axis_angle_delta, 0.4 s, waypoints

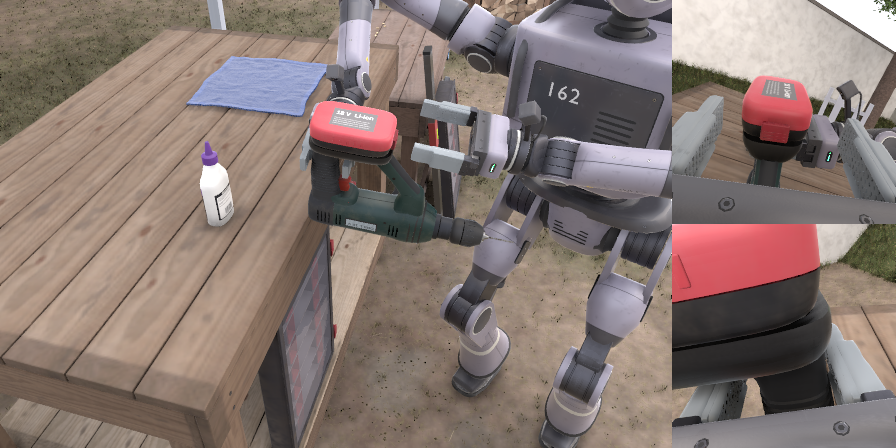R 544 -267 186, 86 47 -20, 49 -86 10, 61. L 459 -133 261, 49 -85 16, -87 -47 18, 94. Camera 1105 280 697, -56 -53 -63, -67 74 -2

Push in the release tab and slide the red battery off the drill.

right position: -0.1 0.1 0.6; rotation: 0.85 0.52 -0.05 2.7; gripper: 5.1
left position: 0.5 -1.0 0.2; rotation: -0.86 0.51 -0.01 0.7
